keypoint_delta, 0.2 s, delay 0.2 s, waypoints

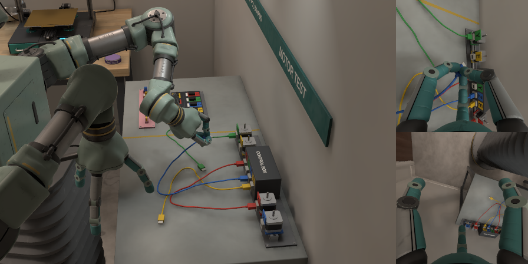R -178 618 715, 0 100 0, 13 0 99, 142, tips 0 -82 147, 71 41 147, -71 41 147. L 14 800 1203, 54 71 46, 54 -70 46, 5, tips 0 3 144, 14 -5 145, -13 -4 145. Base. Camera 914, -1 55 84, 100 1 0

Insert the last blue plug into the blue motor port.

R500500500499499501499499501 L495505399525502458526495468t500495498i481505489m520505489 B500500500
